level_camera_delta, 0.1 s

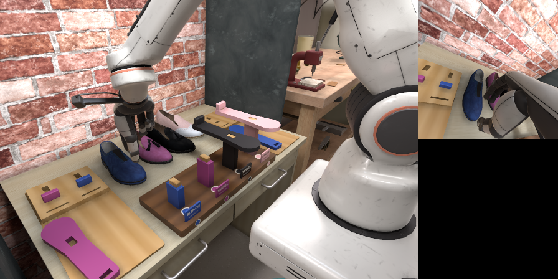R -224 373 622, 2 100 1, -39 0 92, 52, tips 21 30 177, 34 103 178, 9 103 178, -14 57 94, -30 56 85. Base. Camera 495, 0 48 88, 100 0 0

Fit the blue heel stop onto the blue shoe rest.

R440519487499480502501t500500500i500500500m500500500r500500500l501500500 B500500500
